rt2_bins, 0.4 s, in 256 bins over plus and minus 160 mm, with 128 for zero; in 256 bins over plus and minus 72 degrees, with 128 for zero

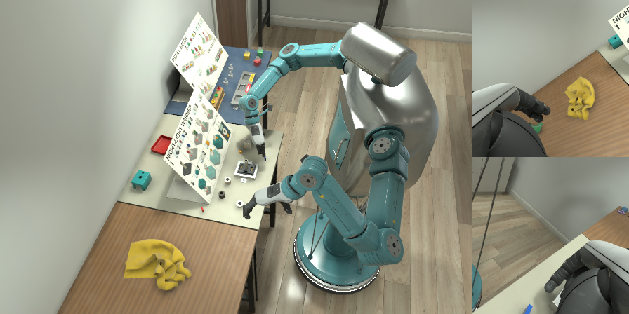R 396 -132 64, -21 0 -98, -1 100 1, 21, tips 15 22 124, 15 71 125, 6 44 74. L 410 402 425, 0 0 -100, -100 0 0, 96, tips 15 12 123, 21 -106 124, 4 -106 125. Base. Camera 454 1012 1419, 4 -64 -77, -100 1 -6

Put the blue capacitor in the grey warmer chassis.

0 128 128 118 128 128 130 195 128 128 128 128 128 128 128 128 128 128 128 128 128 128 128 0 128 128 128 128 128 128 128 128 128 128 128 128
